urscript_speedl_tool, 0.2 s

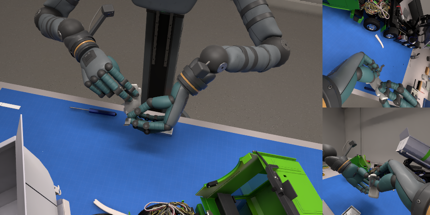R -18 587 540, 72 57 -39, 1 -58 -81, 0, tips 16 38 123, 24 53 126, 6 53 125, -10 43 56, -22 41 51. L -10 625 504, -96 29 3, -19 -70 69, 0, tips 14 -43 123, 21 -53 126, 4 -53 125, -15 -52 123, -28 -49 109. Camera 747, 7 76 65, 100 -9 0

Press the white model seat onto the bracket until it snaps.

speedl(in_tool([-0.004, -0.001, 0.007, -0.12, -0.02, -0.18]), a=5) # right
rq_move(255) # right
set_thumb([0.005, 0.004, -0.006]) # right
set_index([0.002, 0.014, 0.017]) # right
set_middle([0.000, -0.008, -0.009]) # right
set_ring([0.000, 0.000, 0.000]) # right
set_little([0.000, 0.000, 0.000]) # right
speedl(in_tool([0.013, 0.004, -0.002, -0.23, -0.21, -0.36]), a=5) # left
rq_move(255) # left
set_thumb([0.025, -0.024, -0.035]) # left
set_index([0.000, -0.024, 0.025]) # left
set_middle([0.002, -0.020, 0.011]) # left
set_ring([0.002, -0.008, 0.006]) # left
set_little([0.000, 0.000, 0.000]) # left
